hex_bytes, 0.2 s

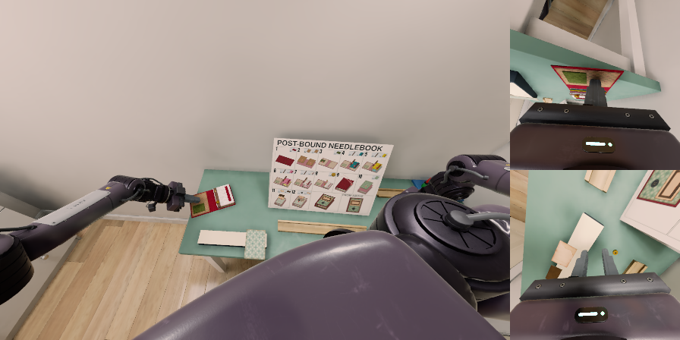R 546 610 260, -1 100 0, -44 0 90, 26. L -255 662 356, 63 74 23, -33 0 94, 0. Base. Head -29 52. Camera 1481, 0 79 62, 100 0 0

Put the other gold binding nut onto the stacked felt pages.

6EB99D8208077F2986C34801806804800800800FD2800800800800800
